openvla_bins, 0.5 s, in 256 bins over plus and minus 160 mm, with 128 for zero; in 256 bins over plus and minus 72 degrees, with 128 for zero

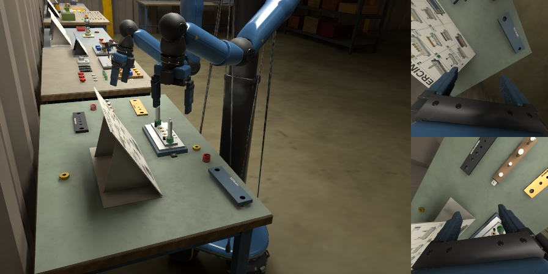R -375 -243 1462, -27 89 37, 27 -31 91, 82. L -99 -92 998, -5 89 44, 93 21 -32, 94. Base. Camera 691, 5 -89 -44

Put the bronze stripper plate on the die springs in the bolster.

90 120 210 125 152 125 223 128 128 128 128 128 128 255 128 128 128
